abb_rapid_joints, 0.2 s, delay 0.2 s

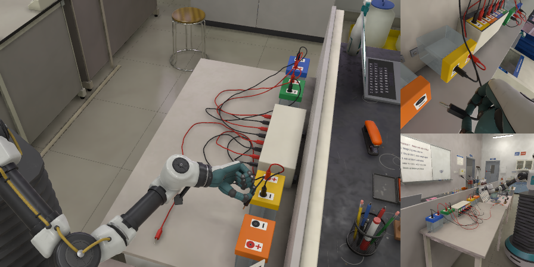R joints -4 56 98 -12 -51 -16, 467 -631 200, 17 -96 -23, 95 22 -23, 0, tips 17 36 106, 19 54 107, 6 45 63, -10 42 56, -22 41 51. Torso joints 333. Base. Camera -119 -955 1019, 55 49 -67, 67 -75 0
MoveAbsJ [-4.0,55.9,98.4,-12.3,-50.6,-16.0], vmax, fine, tool0;
g_MoveTo 0.0;
Set_thumb [17.2,36.4,105.9];
Set_index [18.9,53.7,107.3];
Set_middle [6.1,44.7,63.1];
Set_ring [-10.0,42.3,56.1];
Set_little [-21.8,41.4,50.8];
Set_torso [332.8];
Set_base [0.0,0.0,0.0];

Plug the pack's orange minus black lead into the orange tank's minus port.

MoveAbsJ [-1.4,49.8,89.1,-38.2,-49.1,3.9], vmax, fine, tool0;
Set_thumb [18.3,40.4,103.9];
Set_index [19.8,49.4,105.1];
Set_middle [6.0,44.8,63.2];
Set_ring [-10.1,42.4,56.0];
Set_little [-21.4,41.4,50.6];
Set_base [0.0,0.1,0.0];
